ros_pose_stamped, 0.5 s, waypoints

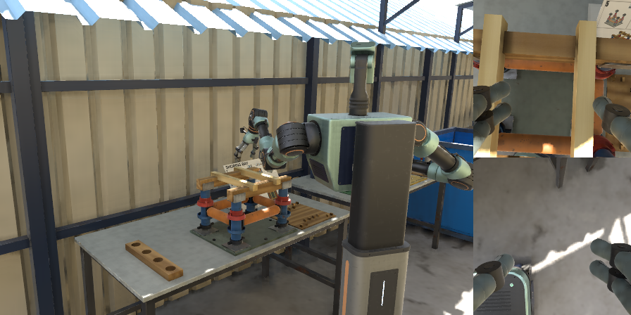R 421 -389 196, 29 0 -96, 0 -100 0, 73, tips 0 -46 145, 12 45 147, -12 45 147. L 721 207 392, 35 18 -92, 45 -90 -1, 79, tips 0 49 145, 12 -48 147, -12 -48 147. Base. Camera -1162 782 827, 94 -26 -22, -27 -96 1
right_pose: {position: {x: 0.4209, y: -0.3888, z: 0.1964}, orientation: {x: -0.989, y: 0.000, z: -0.149, w: 0.000}}
right_gripper: {position: 0.0733}
right_thumb: {thumb_x: 0.0000, thumb_y: -0.0458, thumb_z: 0.1454}
right_index: {index_x: 0.0115, index_y: 0.0446, index_z: 0.1470}
right_middle: {middle_x: -0.0115, middle_y: 0.0446, middle_z: 0.1469}
left_pose: {position: {x: 0.7214, y: 0.2066, z: 0.3923}, orientation: {x: -0.954, y: -0.224, z: -0.192, w: 0.048}}
left_gripper: {position: 0.0792}
left_thumb: {thumb_x: 0.0000, thumb_y: 0.0486, thumb_z: 0.1454}
left_index: {index_x: 0.0115, index_y: -0.0477, index_z: 0.1468}
left_middle: {middle_x: -0.0115, middle_y: -0.0478, middle_z: 0.1471}
base: {forward: 0.0000, left: 0.0000, turn_left: 0.000}

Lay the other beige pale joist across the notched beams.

finished: true
